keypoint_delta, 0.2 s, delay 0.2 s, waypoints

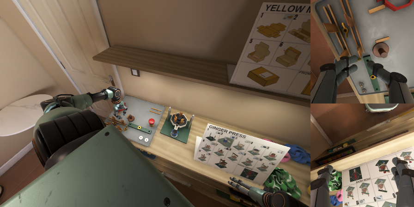R 447 669 18, 17 97 19, -75 0 66, 126, tips 0 -75 146, 12 74 147, -12 74 147. L -274 715 512, 3 99 -10, 67 6 74, 20, tips 0 19 145, 12 -18 147, -12 -18 146. Base. Head 41 48. Camera 1705, 0 74 67, 100 0 0

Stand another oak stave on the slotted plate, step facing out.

R500500500 L411527520476501519500501504t500500500i500500500m500499500 B500500500 E499500
